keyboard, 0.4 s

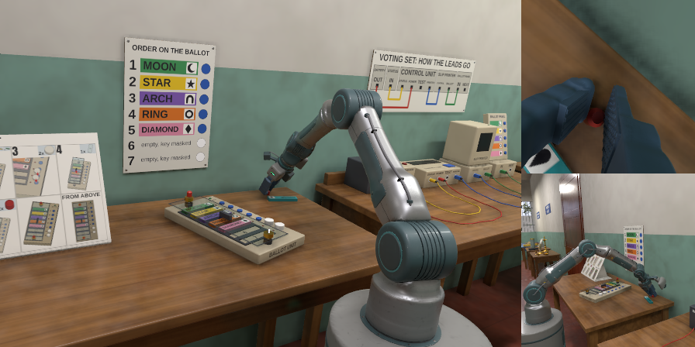R 75 528 1604, -36 82 45, 58 -18 80, 14. Base. Camera 551, 3 28 96, 100 -10 0

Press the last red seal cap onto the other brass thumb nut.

> r25 x14
